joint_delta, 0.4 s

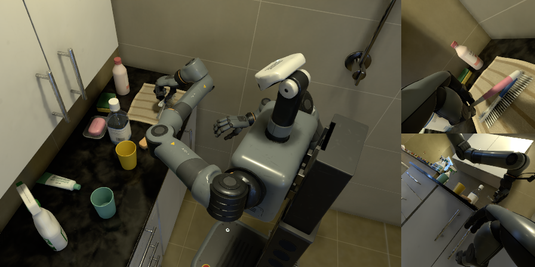R joints -41 13 24 122 107 -70 -86, 322 -285 762, 48 48 -74, 52 53 67, 49, tips 17 14 123, 27 79 125, 6 80 125, -16 80 121. L joints 84 1 -75 75 37 -101 90, 566 -182 957, 10 21 -97, -98 -13 -13, 1, tips 17 -36 124, 24 -54 125, 6 -54 124, -14 -43 56. Torso joints 602. Base. Camera -31 628 1893, 30 -58 -76, -86 -50 5

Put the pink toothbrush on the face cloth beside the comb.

R500500500498500500499501t500500500i500500500r500500500 L439482506473484555619499t501488496i499508497m500504498r500500500 B500500500
